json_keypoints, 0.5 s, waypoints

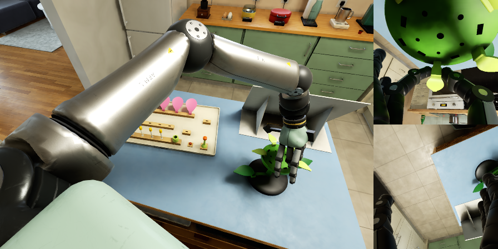R 464 -377 481, 0 0 -100, 0 100 0, 126, tips 0 -75 145, 23 74 147, 0 74 147, -23 74 147. L 585 -84 176, -16 -43 -89, 97 -25 -6, 10, tips 0 16 145, 23 -77 145, 0 -12 146, -23 -77 146. Base. Head 34 48. Camera 122 42 716, 56 37 -74, 55 -83 0
{"right": {"points": [463.8, -377.4, 600.9, 463.5, -450.3, 480.8, 463.5, -304.2, 481.0], "thumb": [0.0, -75.3, 145.1], "index": [23.0, 73.6, 146.7], "middle": [0.0, 73.6, 146.7], "ring": [-23.0, 73.6, 146.7]}, "left": {"points": [604.7, -32.9, 283.1, 599.8, -87.7, 175.4, 570.6, -80.3, 177.2], "thumb": [0.0, 15.7, 144.5], "index": [23.0, -77.2, 145.2], "middle": [0.0, -12.2, 146.5], "ring": [-23.0, -77.1, 145.7]}, "base": [0.0, 0.0, 0.000], "head": [0.585, 0.833]}

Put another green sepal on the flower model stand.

{"right": {"points": [463.8, -376.8, 600.9, 463.7, -449.8, 480.9, 463.7, -303.7, 481.0]}, "left": {"points": [605.1, -33.2, 281.2, 594.9, -86.5, 173.7, 575.6, -81.5, 174.9], "thumb": [0.0, 9.1, 142.2], "index": [23.0, -77.3, 145.2], "middle": [0.0, -0.7, 142.1], "ring": [-23.0, -77.0, 145.2]}, "head": [0.587, 0.833]}
